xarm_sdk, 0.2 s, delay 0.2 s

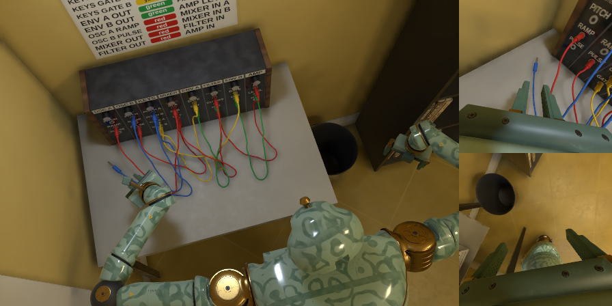R 414 -435 802, 0 -1 -100, -66 -75 1, 110. L 529 474 914, 61 46 -64, 61 -79 1, 23. Base. Camera 34 194 2227, 36 -3 -93, -23 -97 -6
right.set_servo_cartesian([414.5, -434.5, 801.7, 179.6, -0.1, -41.4])
right.set_gripper_position(850)
left.set_servo_cartesian([529.4, 474.2, 914.1, 179.3, -49.9, 37.9])
left.set_gripper_position(181)
base.move(0.0, 0.0, 0.0)

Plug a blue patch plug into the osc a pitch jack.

right.set_servo_cartesian([414.6, -434.5, 801.6, 179.6, -0.1, -41.4])
left.set_servo_cartesian([544.0, 485.2, 896.1, 179.3, -49.9, 37.8])
base.move(0.2, 0.0, 0.0)
